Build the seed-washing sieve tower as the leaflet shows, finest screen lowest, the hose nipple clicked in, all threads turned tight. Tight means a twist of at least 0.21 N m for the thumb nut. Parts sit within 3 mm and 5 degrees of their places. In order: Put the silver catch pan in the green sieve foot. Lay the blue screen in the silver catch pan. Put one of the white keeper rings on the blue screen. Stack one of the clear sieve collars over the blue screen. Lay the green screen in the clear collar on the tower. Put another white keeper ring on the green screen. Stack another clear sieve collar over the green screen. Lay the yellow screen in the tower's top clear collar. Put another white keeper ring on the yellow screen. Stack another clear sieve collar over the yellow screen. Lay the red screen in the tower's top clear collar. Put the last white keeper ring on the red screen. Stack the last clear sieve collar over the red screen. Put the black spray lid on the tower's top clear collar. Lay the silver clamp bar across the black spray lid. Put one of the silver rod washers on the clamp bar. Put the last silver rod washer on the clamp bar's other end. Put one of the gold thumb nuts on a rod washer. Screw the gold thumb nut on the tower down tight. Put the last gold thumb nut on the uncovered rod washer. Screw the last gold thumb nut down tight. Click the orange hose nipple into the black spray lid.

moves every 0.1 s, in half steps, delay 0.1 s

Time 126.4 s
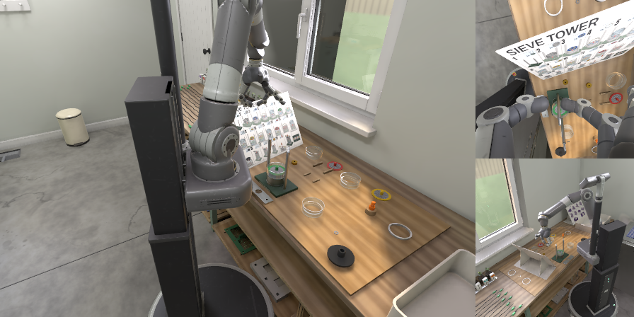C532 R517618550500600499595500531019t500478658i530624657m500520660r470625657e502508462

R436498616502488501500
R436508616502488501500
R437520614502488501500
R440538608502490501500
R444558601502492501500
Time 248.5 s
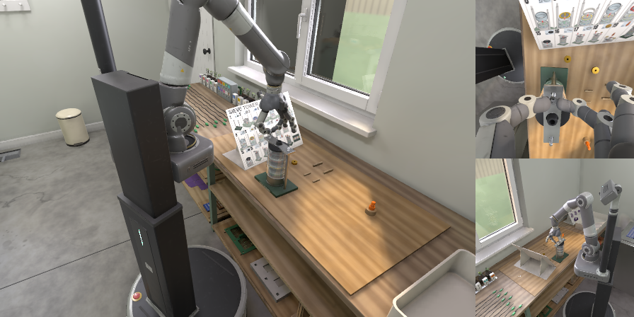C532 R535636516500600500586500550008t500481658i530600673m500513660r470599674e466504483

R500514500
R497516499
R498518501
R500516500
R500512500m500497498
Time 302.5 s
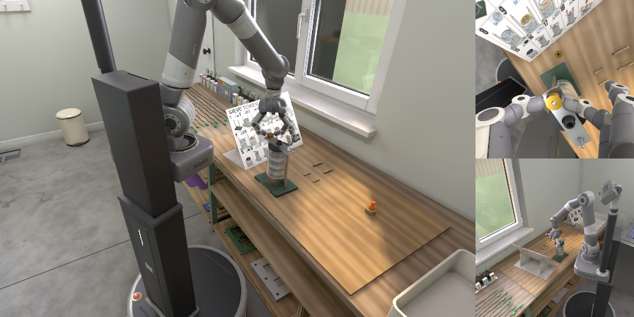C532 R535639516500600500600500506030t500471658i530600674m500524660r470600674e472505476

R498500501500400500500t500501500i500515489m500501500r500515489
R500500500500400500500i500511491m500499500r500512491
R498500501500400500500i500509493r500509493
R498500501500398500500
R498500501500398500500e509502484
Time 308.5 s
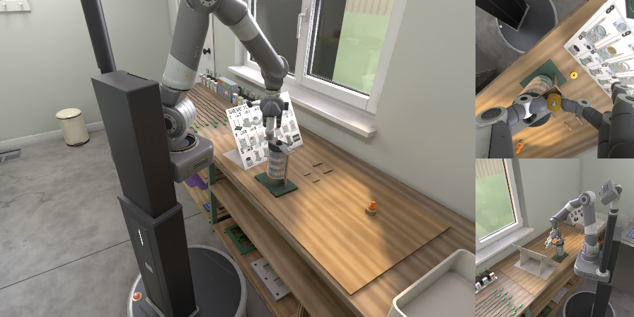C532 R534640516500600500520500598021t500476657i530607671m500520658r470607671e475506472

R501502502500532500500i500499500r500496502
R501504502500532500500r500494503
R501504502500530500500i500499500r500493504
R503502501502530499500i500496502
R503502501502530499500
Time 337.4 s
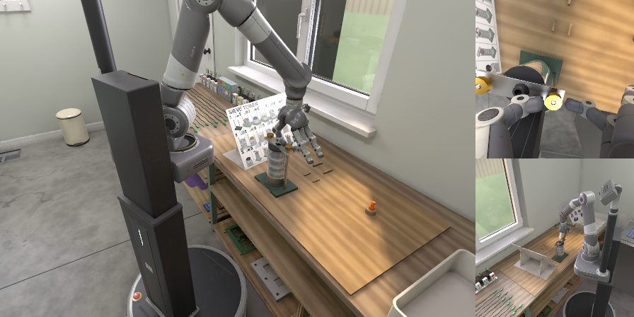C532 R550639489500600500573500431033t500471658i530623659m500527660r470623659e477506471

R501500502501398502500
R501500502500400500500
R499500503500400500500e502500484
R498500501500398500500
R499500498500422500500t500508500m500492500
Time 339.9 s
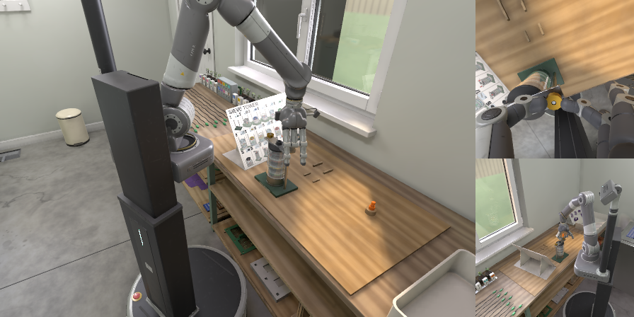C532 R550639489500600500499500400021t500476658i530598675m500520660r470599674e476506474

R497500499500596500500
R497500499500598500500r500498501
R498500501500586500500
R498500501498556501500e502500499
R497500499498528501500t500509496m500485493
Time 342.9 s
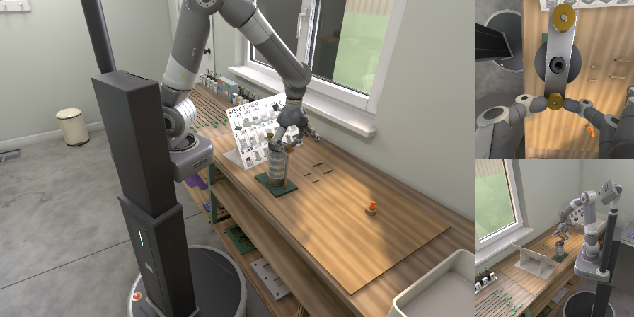C532 R550639489500600500584500554024t500476659i530624657m500523661r470624657e477506467

Rt500511494i500493506m500482490r500493506
R500500500500510500500t500515492i500493506m500478487r500493506
R500500500500546500500t500514493i500492506m500479488r500492506
R500498500500584500500t500515493i500492506m500478488r500492506
R500498500500598500500i500492506m500477488r500492506
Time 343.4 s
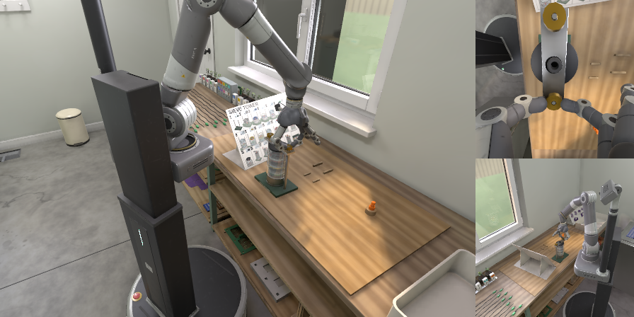C532 R550639489500600500588500547021t500475657i530618663m500520659r470618662e478506468

R499500498500600500500t500516493i500492505r500492505
R499500498500602500500i500492505r500492505
R499500498500602500500i500493505r500492505
R499500498500600500500t500515492i500492504m500476486r500492505
R499500498500600500500i500495503r500493504e498500504
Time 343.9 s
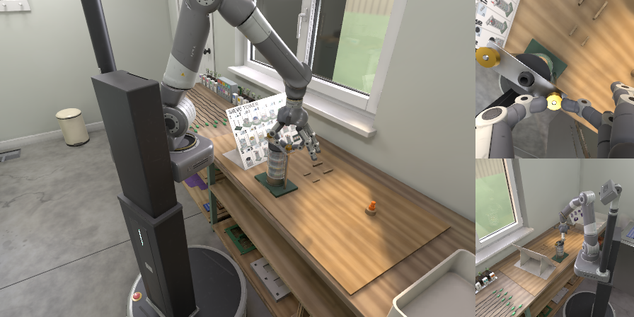C532 R550639489500600501586500448021t500476658i530606671m500520660r470605671e477506471

R499500498500602500500i500500499r500496502
R499500498500602500500i500498501
R499500498498600501500r500498500
R497500499500600500500
R497500499500600500500i500497501r500497501
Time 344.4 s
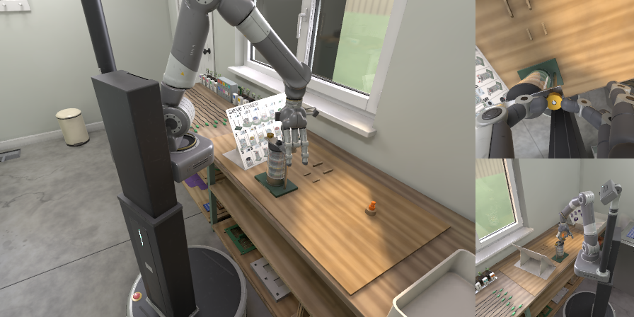C532 R550639489500600500506500400021t500476658i530600674m500520660r470598675e476506474

R497500499500600500500
R497500499500598500500
R497500499500592500500i500497501m500477487r500498501
R497500499498566501500
R497500499498536501500t500511494i500499501m500482490r500499500e502502496
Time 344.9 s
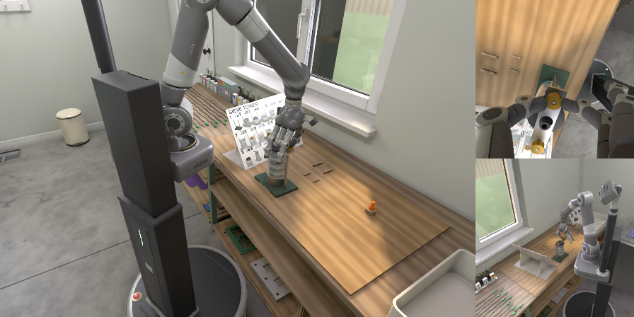C532 R550639489501600500423501436021t500476658i530596676m500520660r470595676e475506476

Rt500504498i500501500m500494497r500501500
Rt500499500i500502499m500501500
R497500499500492500500t500498500m500502500
R499500498500480500500t500497500m500504500
R499502498500450500500t500496500m500504500
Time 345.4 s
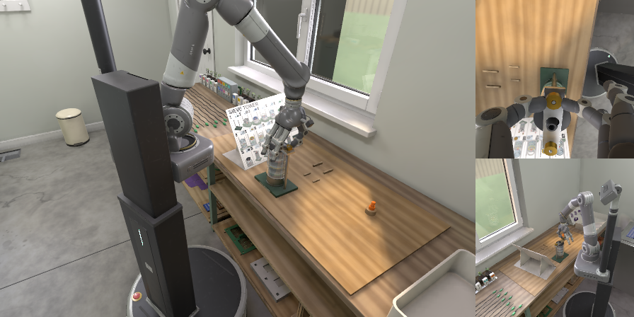C532 R550639489501600500415500448024t500474658i530596676m500521660r470596676e475506476

R500502500500420500500t500495500i500514492m500505500r500514492
R500500500500404500500i500519489r500517490
R502500499500402500500i500520488r500516490
R502500499500402500500t500501500i500516489r500516489
R503500501501400502500i500510492r500513490
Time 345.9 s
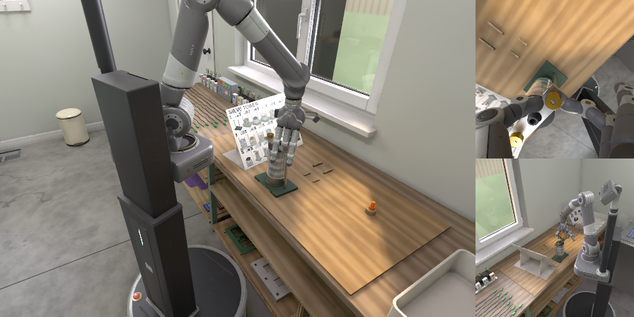C532 R550639489501600500470500405034t500469658i530614666m500527660r470611668e475506474

R503498501501400502500r500510492
R503500501500400500500i500503497
R501500502500400500500i500504497r500504496e503500486
R501500502500398500500
R502498499500400500500
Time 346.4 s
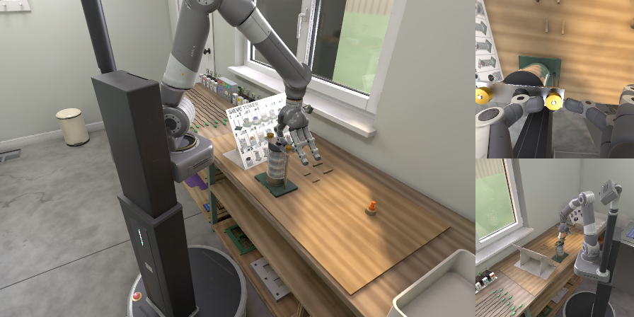C532 R550639489500600500561500421033t500471658i530622660m500527660r470621660e477506472

R500498500500400500500r500503497
R499500503500398500500
R499500503500398500500
R501500502501400502500r500503497
R500500500501402502500t500503500m500497500r500504496e505502482
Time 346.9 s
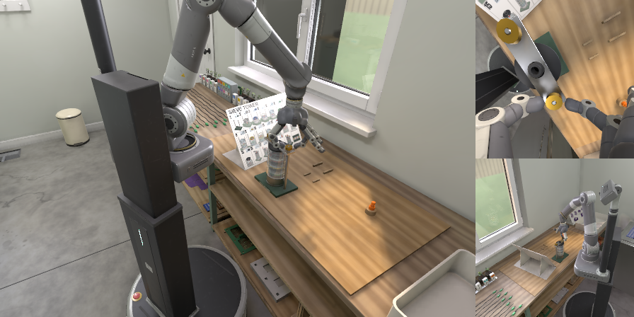C532 R550639489500600500600500506033t500471658i530625656m500527660r470620661e477506470

R500500500500434500500t500510500m500495500
R500500500500474500500t500505500m500495500
R499500503500494500500t500504500m500495500
Rt500497500m500498500
Rt500503497i500497502m500493496r500504497
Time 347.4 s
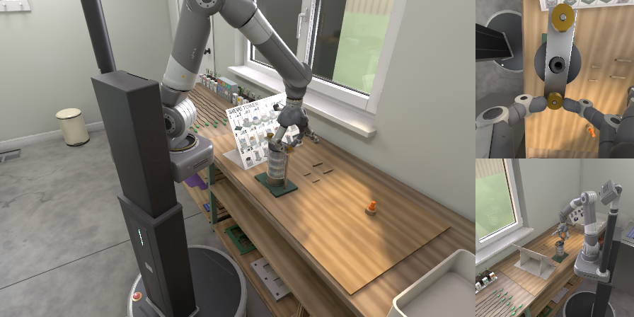C532 R550639489500600500584500554024t500475659i530625656m500523660r470620661e478507467

Rt500509494i500493506m500485491r500500499
R500500500500504500500t500515492i500493506m500477487r500496503
R500500500500536500500i500492506m500480489r500492506
R500500500500576500500t500515493i500492506m500478489r500492506
R499500498500596500500t500516492i500492506m500477488r500492506
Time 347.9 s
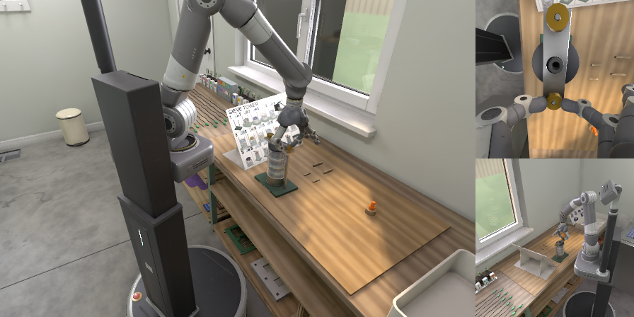C532 R550639489500600500590500544021t500475657i530618662m500520659r470617663e478507468

R499500498500600500500i500492505r500492505
R499500498500600500500i500492505r500492505
R499502498500600500500i500492505r500492505
R499502498500602500500i500492505r500492505
R499500498498600501500i500492505r500492504
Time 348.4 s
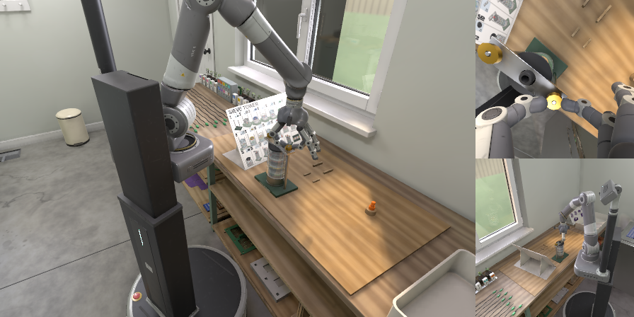C532 R550639489500600501592500462021t500476658i530607670m500520660r470606670e477506471

R499500498498600501500i500492504r500495502e499500503
R499502498500600500500
R497502499500602500500r500496501
R497500499500600500500i500498501
R497500499500600500500
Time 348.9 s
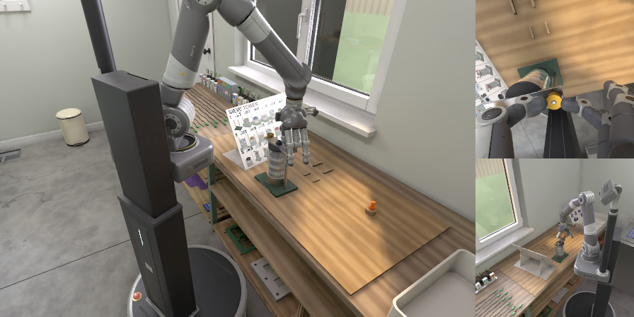C532 R550639489500600501512501401021t500476658i530596676m500520660r470597675e476506473

R497502499500600500500
R497502499500602500500
R497500499498600501500
R498500501498574501500
R498502501500542500500t500513493m500480489
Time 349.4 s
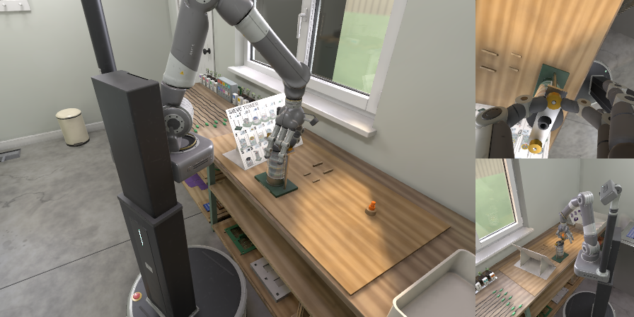C532 R550639489500600500425500433021t500476658i530595676m500520660r470594676e475506476

Rt500506497m500491496
Rt500499500m500501500
R497500499500494500500t500498500m500502500
R497500499500486500500t500496500m500503500
R500502500500458500500t500496500m500504500
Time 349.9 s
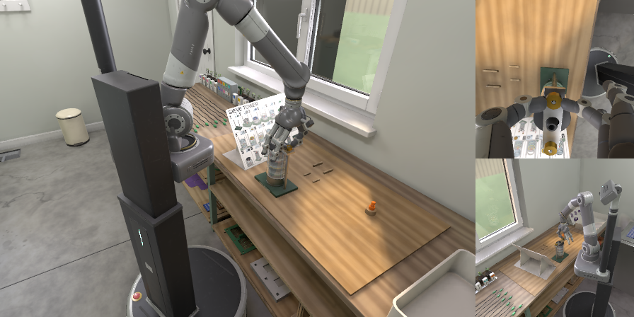C532 R550639489500600500415500448023t500474658i530595676m500521660r470594676e475506477

R500502500500424500500t500495500i500512494m500506500r500512494e504500488
R502500499500406500500i500518490r500517491
R503498498500402500500t500499500i500519489m500503500r500521488
R503500501500402500500i500515489r500515490
R501500502500404500500t500501500i500512491r500512491
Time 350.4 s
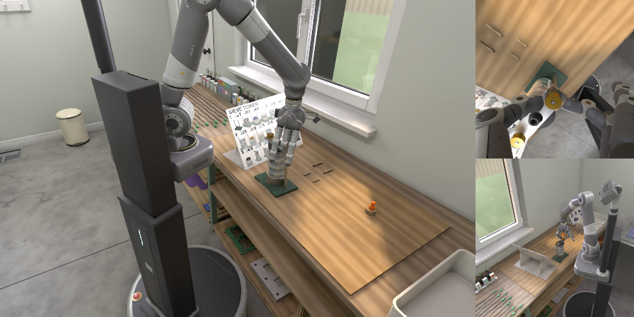C532 R550639489500600500467500406034t500469658i530611668m500527660r470609668e476506474

R502500499500404500500i500509492r500510493
R502500499500404500500i500507494
R501500502500402500500r500504497
R501498502500400500500
R501498502501398502500e504502485
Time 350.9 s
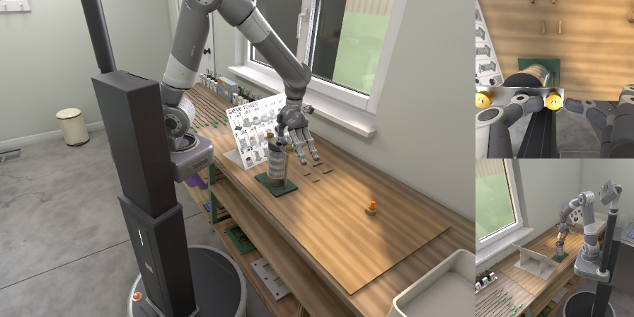C532 R550639489500600500556500417033t500470658i530621660m500527660r470624657e476506473

R500500500501398502500i500505496
R502500499500400500500
R501500502500400500500i500503497
R499500503500398500500
R499500503500398500500
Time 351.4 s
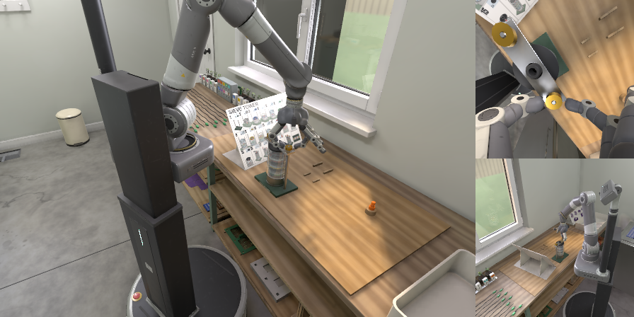C532 R550639489500600500600500500033t500470658i530625657m500527660r470624657e477506470

R498500501500418500500t500508500m500492500e504502485
R500500500500458500500t500502499m500498499
R501500497500488500500t500506497i500496504m500491496r500496503
Rt500498500i500501500m500495500r500501499
Rm500496501
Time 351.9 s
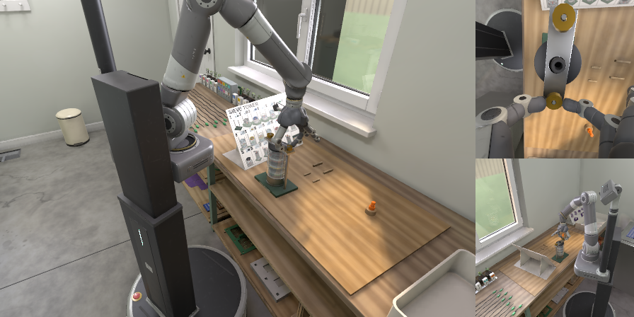C532 R550639489500600500583500555025t500474657i530624657m500523659r470623658e478507467

Rt500501500i500501499m500498500r500502499
Ri500498501r500497503
R498502501500520500500t500504499i500497502m500496499r500494505
R500502500500560500500i500498502m500496499r500496504
R499500498500588500500
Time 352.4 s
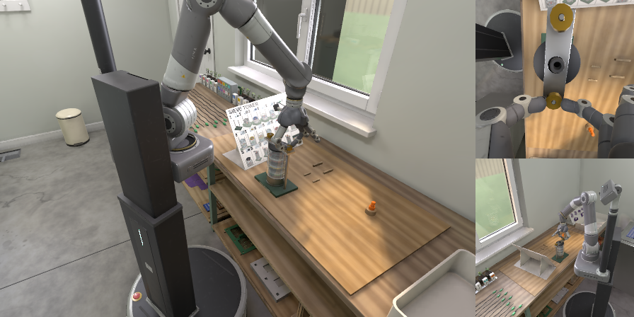C532 R550639490500600500587500550022t500474657i530619662m500520659r470622660e478507468

R501500497500598500500r500497502
R501502497500600500500r500498501
R499502498500600500500
R498502497500600500500r500499501
R498502497500600500500
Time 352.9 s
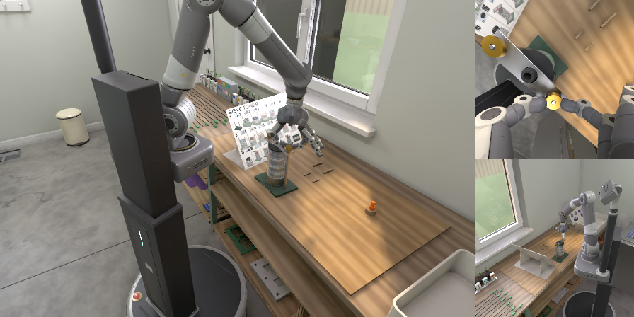C532 R551639489500600500593500463021t500475657i530620661m500520659r470618663e477506471

R497502499500600500500
R497502499500600500500
R497502499500600500500e497500502
R497502499500600500500
R497502499500600500500
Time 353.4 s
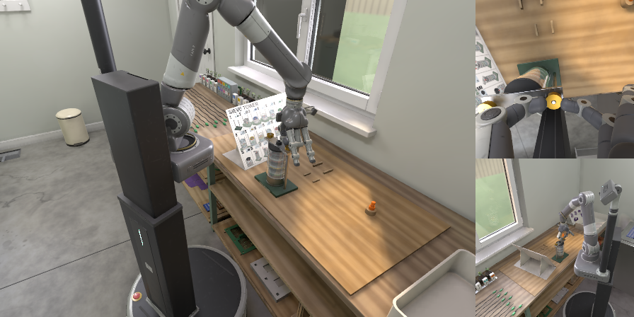C532 R550639489500600500523500403021t500475657i530620661m500520659r470617664e476506473

R496502501500598500500
R497502502500584500500
R498502501500554500500
R498502501500526500500t500501500m500498500
Rt500501500m500499500
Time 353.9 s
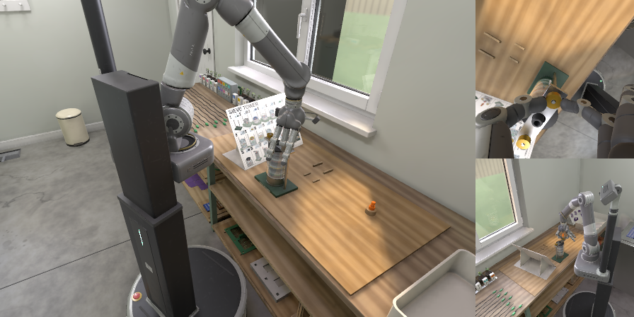C532 R550639489500600501446501416021t500475657i530620661m500519659r470617664e475506475

R500502500500496500500t500498500m500501500
R500502500498488501500t500497500m500503500
R500502500500474500500t500495500m500505500
R500502500500452500500
R500500500500438500500t500498500i500502498m500505500r500503497
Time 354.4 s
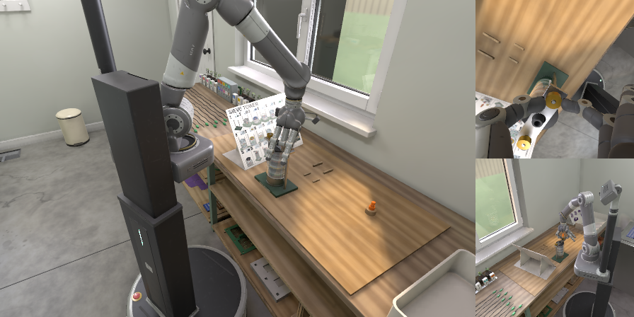C532 R550639489500600500451500413026t500472658i530620661m500522659r470617664e475506475

R502500499500432500500i500503497m500503501r500506495
R502502499500444500500t500508500i500504496m500496501r500508493
R500506500500472500500t500507500m500496501
R500508500500492500500m500496500
Rt500499500m500499500
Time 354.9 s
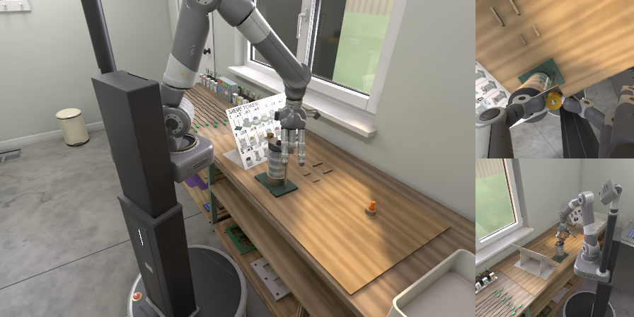C532 R550639489500600500499500400025t500474658i530620661m500523660r470623658e476506474

Rt500503498i500503497m500492496r500498502
Rt500509496i500499500m500483491r500493506
Rt500515493i500496503m500476487
R500502500500506500500t500514494i500494505m500478488r500492506
R500502500500518500500t500515494i500495503r500492506
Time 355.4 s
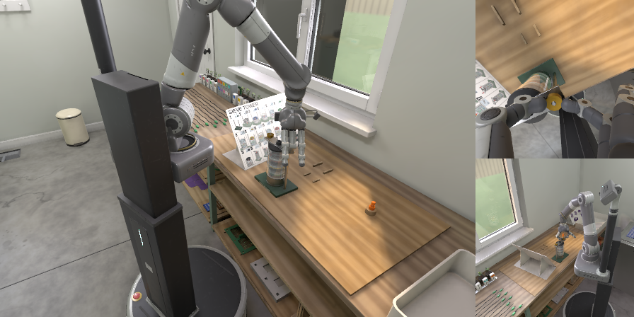C532 R550640489500600500500500400022t500475657i530615665m500521659r470620661e477506474

R499502498500528500500i500497502m500478488r500492506
R499502498500530500500i500497502r500492505
R499502498498530501500i500493504r500492505
R499502498498530501500t500514493i500494504m500477488r500492505
R499502498500530500500r500492505e502500496
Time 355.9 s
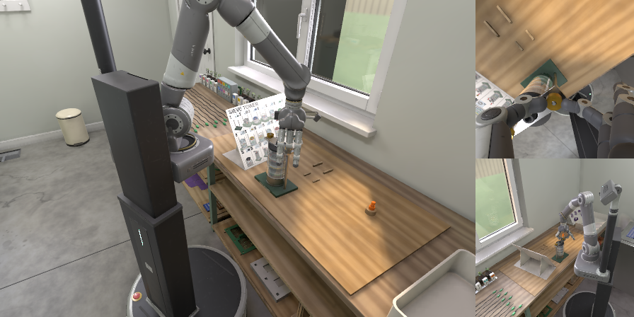C532 R550640489500600501481501402022t500475657i530610669m500521659r470609669e476506475

R499502498500530500500i500496502r500492505
R499502498498530501500i500498501r500493503
R497504499498530501500
R497504499500530500500i500498501r500497501
R499502498500530500500r500497501
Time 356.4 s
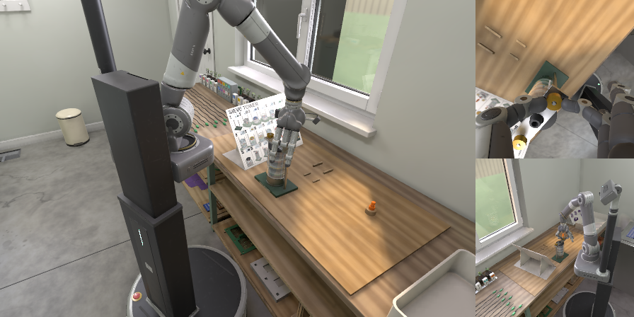C532 R550640489500600500453501412022t500475657i530602673m500521659r470597675e476506475

R497502499498532501500
R497504499498532501500
R497504499500530500500
R497502499500530500500
R497502499499532503500i500498501
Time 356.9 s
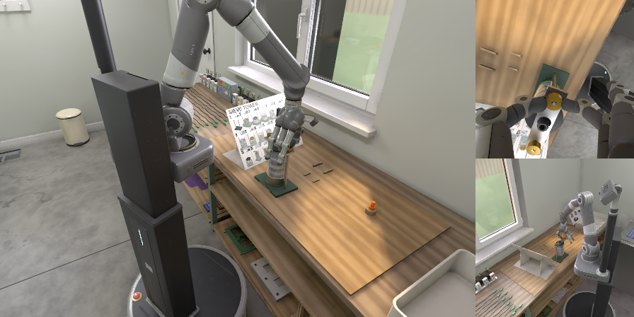C532 R550640489501600500431501427022t500475657i530601674m500521659r470594676e476506476

R497504499499532503500
R497504499500532500500
R497502499500530500500
R497502499500530500500
R497504499498532501500
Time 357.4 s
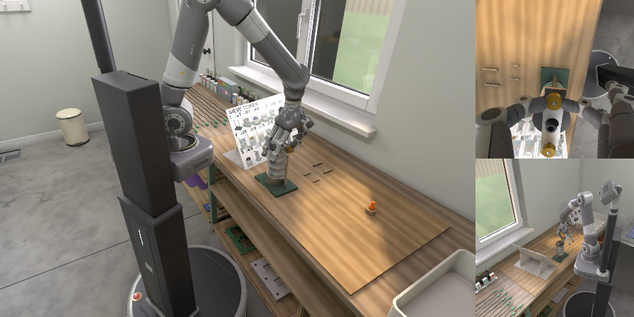C532 R550640489501600500415501448022t500475657i530599675m500521659r470594676e476506476

R497504499498532501500
R497504499501532502500
R499504498501528502500
hold
hold
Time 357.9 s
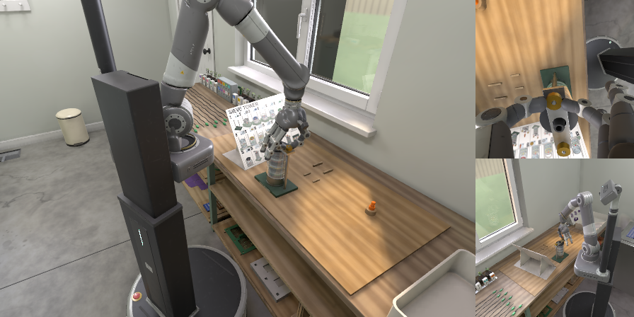C532 R550640489501600500404501471022t500475657i530599675m500521659r470594676e476506477

Rt500512494m500481490
Rt500505498m500492497
Rt500499500m500500501
Rt500498500m500502500
Rt500497500m500503500
Rt500496500m500504499
Rt500495501i500512493m500505500r500513493
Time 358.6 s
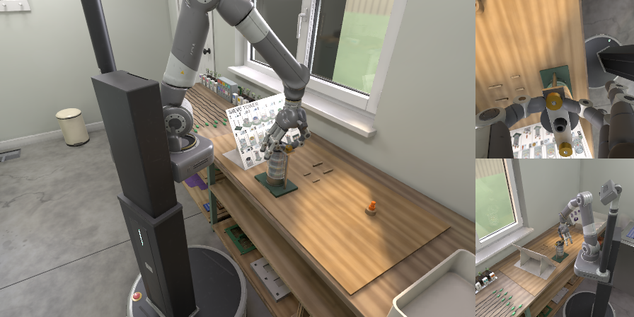C532 R550640489500600500404500473027t500473657i530599675m500523660r470594676e476506477

Ri500515491r500520489
Ri500515490
Rt500500501i500512491r500515490
R500498500t500501500i500511491r500512491
R500486500i500510492r500510492
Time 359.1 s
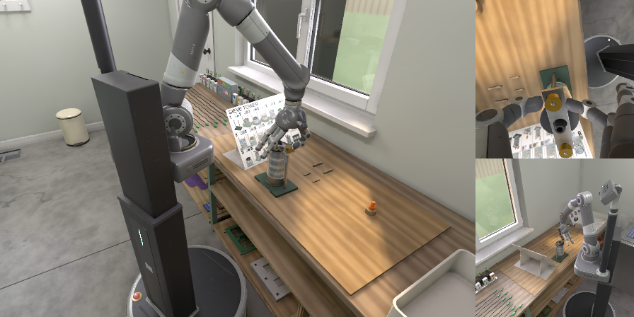C532 R550640489500600500404500474036t500468658i530615665m500528660r470614665e476506477

R502474499t500504500m500497500r500507494
R513468494t500504499i500502498m500495499r500502498
R530468487t500502500i500501499m500498500r500502499
R559484477500498500500t500503499i500499500m500495498r500499501
R583506466500496500500t500508497i500494505m500487495r500495505e568524493
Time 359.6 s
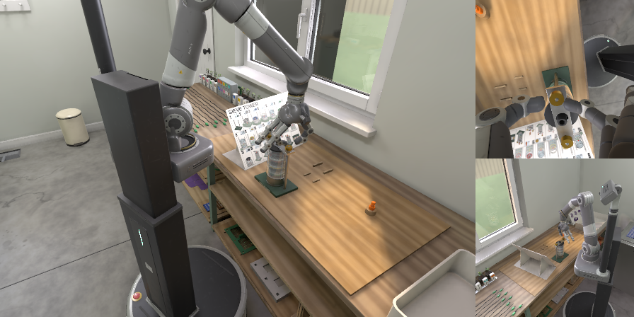C532 R553634488500600500404500474029t500472657i530624658m500525659r470624657e474505477

R600528459500496500500t500499500i500501500m500499500r500500501e592536489
R607542455500494500500t500499501m500503502r500502499e600546488
R609550454499494498500e600554488
R608552457501494497500t500499501m500504502
R608552457501492497500
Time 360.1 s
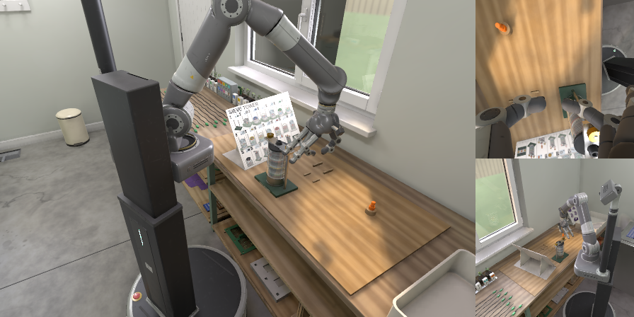C532 R579641477499600500405499469026t500473658i530624658m500523659r470624658e498516474

R607554455501492497500
R605554456501494497500
R607556455498494497500e580590476
R606558458498494497500
R602562458501494497500
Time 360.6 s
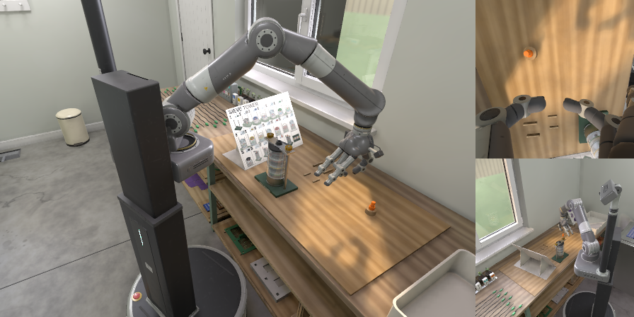C532 R608656465499600500407499463028t500473658i530624657m500524660r470625657e523538469

R589564464
R572562471499498496500
R544550483499498496500
R520536494
R507516500
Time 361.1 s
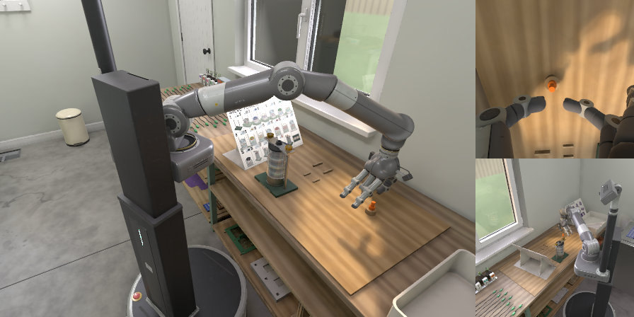C532 R629671456499600500408499460028t500473658i530624657m500524660r470625657e538567465

hold
hold
R500500500
R500502500
R500514500
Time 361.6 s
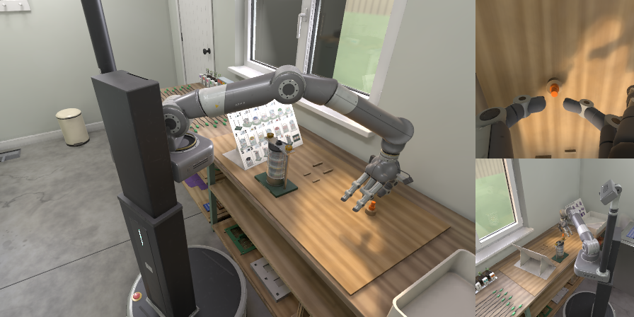C532 R630674456500600500409500460028t500473658i530624657m500524660r470625657e539569465

R500528500
R499538498
R499538498
R500530500
R499518503
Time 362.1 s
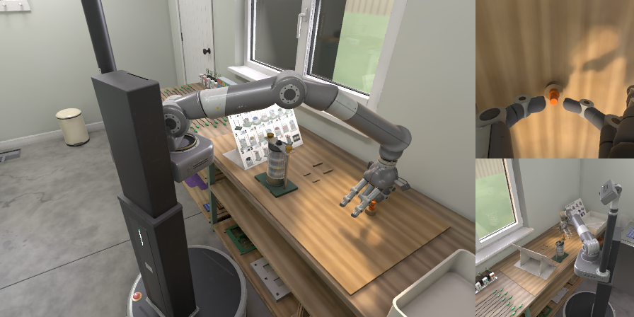C532 R630682456500600500409500459028t500473658i530624657m500524660r470625657e540573465

R498510501
R500502500
hold
Rt500505500m500497500
Rt500506500m500495500
